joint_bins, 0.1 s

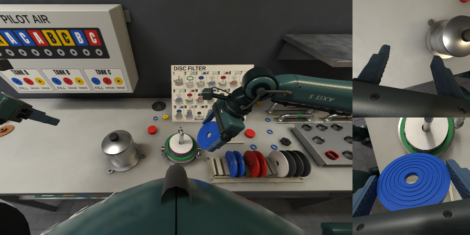R joints 89 53 -90 125 -85 69 -19, 365 -109 205, 1 36 -93, 100 0 1, 97. L joints 131 100 -116 123 -88 81 0, 379 398 271, 38 -18 -91, -42 -91 0, 61. Torso joints 492. Base. Head 0 47. Camera 109 0 560, 68 0 -73, 0 -100 0

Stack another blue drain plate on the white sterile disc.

121 131 128 123 139 107 112 203 128 128 129 128 128 129 128 140 127 128 128 128 128 128
